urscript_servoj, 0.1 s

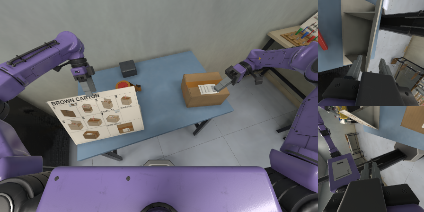R joints 121 30 4 69 65 -125 -9, 479 -284 296, -46 77 -44, 22 -38 -90, 10. L joints 99 54 75 79 -12 -138 1, 473 335 276, -51 -12 -85, -83 -19 52, 50. Torso joints 837. Base. Head 0 60. Camera 117 0 756, 50 0 -87, 0 -100 0
servoj([2.1071, 0.5232, 0.0694, 1.2041, 1.1259, -2.1737, -0.1539]) # right
rq_move(227) # right
servoj([1.7196, 0.9458, 1.3044, 1.3726, -0.2063, -2.4133, 0.0166]) # left
rq_move(119) # left
set_torso([0.837])
set_base([0.000, 0.000, 0.0000])
set_head([0.0000, 1.0497])

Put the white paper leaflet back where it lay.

servoj([2.1049, 0.5235, 0.0703, 1.2015, 1.1267, -2.1752, -0.1529]) # right
servoj([1.6664, 0.9906, 1.3210, 1.4504, -0.2972, -2.3236, -0.0209]) # left
set_base([0.000, 0.000, -0.0002])
